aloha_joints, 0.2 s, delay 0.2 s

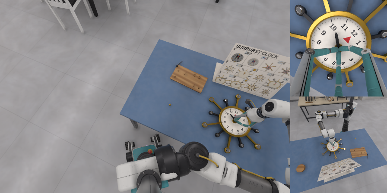R joints 91 131 -85 104 -87 89 -95, 164 -650 873, 0 0 -100, -37 -93 0, 2, tips 0 -7 198, 8 3 199, -7 4 198. Torso joints 257. Base. Camera 132 -23 1756, 35 -7 -93, -22 -98 -1
[1.586, 2.282, -1.490, 1.814, -1.511, 1.551, -1.659, 0.01, 0.000, -0.007, 0.198, 0.008, 0.003, 0.199, -0.007, 0.004, 0.198, 0.257, 0.000, 0.000, 0.000]

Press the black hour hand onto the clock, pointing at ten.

[1.588, 2.279, -1.513, 1.811, -1.516, 1.531, -1.661, 0.00, 0.000, -0.005, 0.198, 0.004, 0.001, 0.197, -0.003, 0.002, 0.197, 0.257, 0.000, 0.000, 0.000]
